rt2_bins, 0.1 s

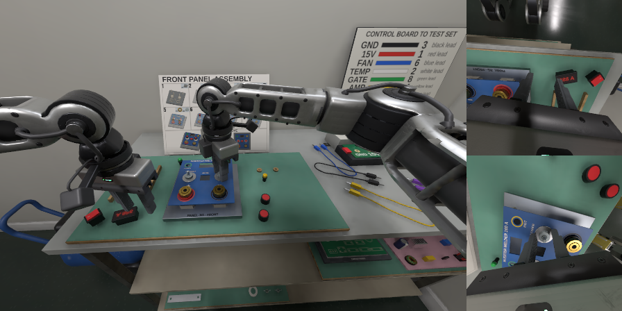R 448 18 74, 0 0 -100, -88 -47 0, 30. L 344 195 79, 0 0 -100, 16 99 0, 44. Base. Camera 127 -4 376, 80 -4 -60, -4 -100 0

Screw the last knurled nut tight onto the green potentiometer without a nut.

0 128 128 128 128 128 167 172 128 128 128 128 128 128 154 128 128 128
